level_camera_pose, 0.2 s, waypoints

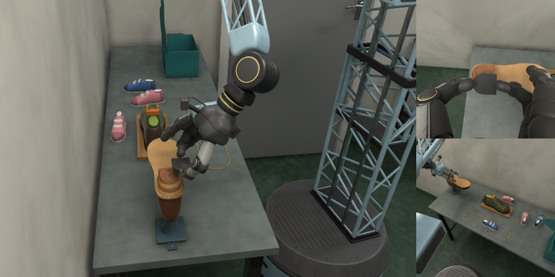R -44 580 754, -57 81 -10, -18 -1 98, 42, tips 0 -35 158, 30 94 176, 0 30 160, -30 95 176. Camera 818, 2 56 83, 100 -4 0
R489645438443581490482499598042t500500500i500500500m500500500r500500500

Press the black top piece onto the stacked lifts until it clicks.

R484646438443582490482499598027t500506497m500492497
